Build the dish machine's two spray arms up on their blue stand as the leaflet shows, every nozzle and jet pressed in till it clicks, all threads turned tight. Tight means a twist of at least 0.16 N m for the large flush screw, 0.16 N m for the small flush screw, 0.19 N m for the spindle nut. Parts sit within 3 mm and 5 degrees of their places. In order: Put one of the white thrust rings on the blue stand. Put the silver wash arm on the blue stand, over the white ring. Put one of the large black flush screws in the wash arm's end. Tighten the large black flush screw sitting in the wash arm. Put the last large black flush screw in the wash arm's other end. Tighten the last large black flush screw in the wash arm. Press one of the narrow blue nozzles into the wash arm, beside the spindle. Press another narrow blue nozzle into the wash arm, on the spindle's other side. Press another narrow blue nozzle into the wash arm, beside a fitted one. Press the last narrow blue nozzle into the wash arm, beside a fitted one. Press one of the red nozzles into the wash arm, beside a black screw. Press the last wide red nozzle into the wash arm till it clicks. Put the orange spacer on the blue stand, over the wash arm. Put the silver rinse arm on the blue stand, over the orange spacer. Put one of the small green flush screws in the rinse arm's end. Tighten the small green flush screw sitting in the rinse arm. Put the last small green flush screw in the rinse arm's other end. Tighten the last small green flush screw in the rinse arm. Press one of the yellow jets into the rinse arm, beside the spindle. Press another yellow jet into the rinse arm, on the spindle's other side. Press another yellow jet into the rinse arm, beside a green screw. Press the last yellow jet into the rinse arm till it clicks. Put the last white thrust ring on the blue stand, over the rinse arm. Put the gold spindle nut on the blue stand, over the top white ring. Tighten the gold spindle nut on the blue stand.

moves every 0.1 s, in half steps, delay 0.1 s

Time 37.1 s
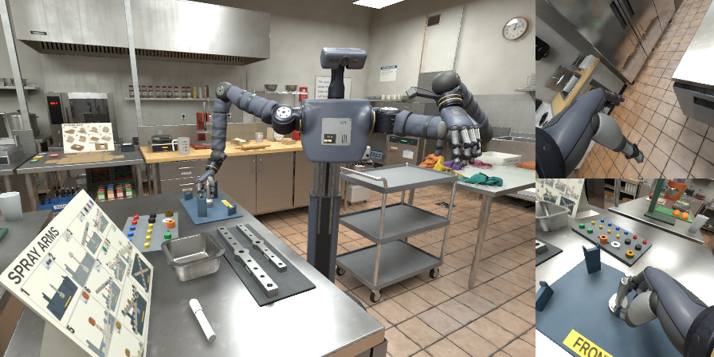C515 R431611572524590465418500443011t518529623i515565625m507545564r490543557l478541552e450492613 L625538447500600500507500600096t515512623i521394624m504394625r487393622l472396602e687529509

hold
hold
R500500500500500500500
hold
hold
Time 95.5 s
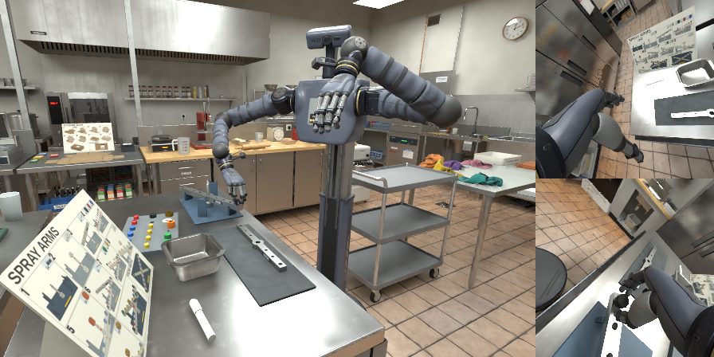C515 R470603541500600501579501439032t515523624i524570625m506571625r490540566l478539559e445529629 L541517443500600500559500581096t515512623i521394624m504394625r487393622l472396602e626509463

R502500499500406500500
R500500500500404500500
R500500500500404500500
R501500502503404500500e499508415
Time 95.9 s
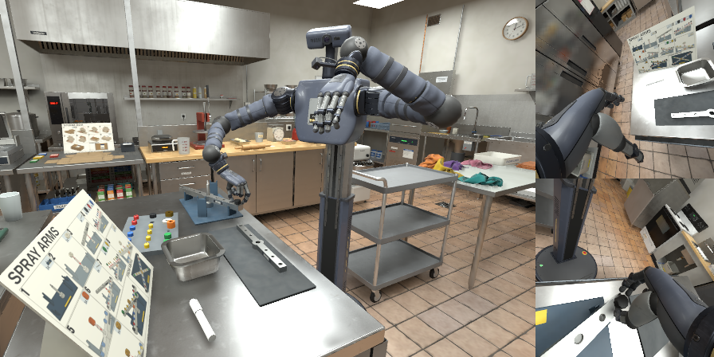C515 R470603541500600499600500497032t515523624i524570625m506571625r490540566l478539559e444533613 L541517443500600500559500581096t515512623i521394624m504394625r487393622l472396602e626509463

R501500502503402500500
R500500500501402502500e503494417
R500500500501422502500
R497500500501460502500
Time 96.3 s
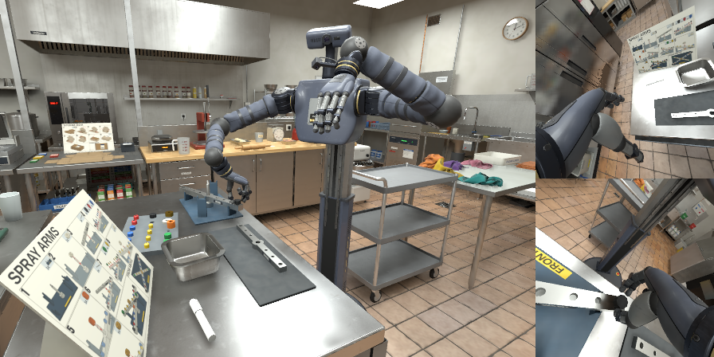C515 R471603541500600500580500560033t515523624i524570625m506571625r490540566l478539559e445532597 L541517443500600500559500581096t515512623i521394624m504394625r487393622l472396602e626508463

hold
R500500503
hold
Rt500505500i500495500m500496500
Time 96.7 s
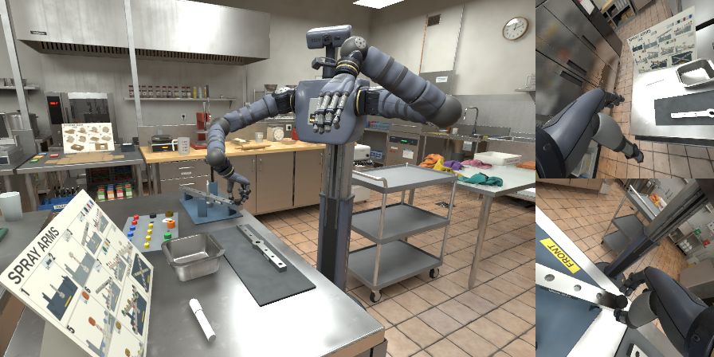C515 R471603541500600500577500564033t515523624i524570625m506571625r490540566l478539559e446533595 L541517443500600500559500581096t515512623i521394624m504394625r487393622l472396602e626509463

R500500500501502502500
R500500500500504500500i500495500m500496500
R498500501500504500500i500499500m500499500
R498500501500506500500t501510498i499495499m500496499r500500499l501501499
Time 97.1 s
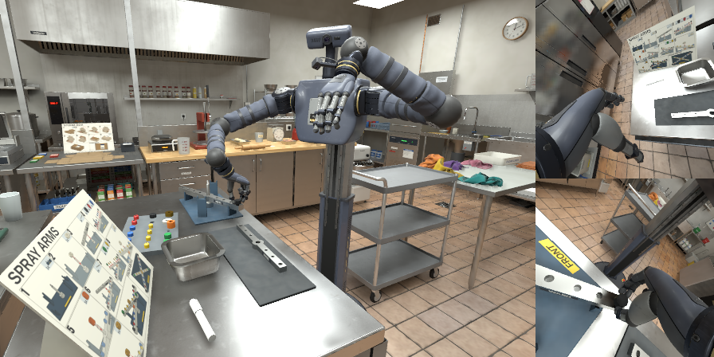C515 R470603541500600500578500563024t515527624i524566626m506566625r490540566l478539559e446533596 L541517443500600500559500581096t515512623i521394624m504394625r487393622l472396602e626509463

R500500500500508500500t502519494i499491497m500492497r500500497l501501497
R501500502500526500500t501512496i499493498m500495498
R501500502500560500500t501511497r500500497e493496546
R501500502500586500500t502512497i499493498r500500497l500500498
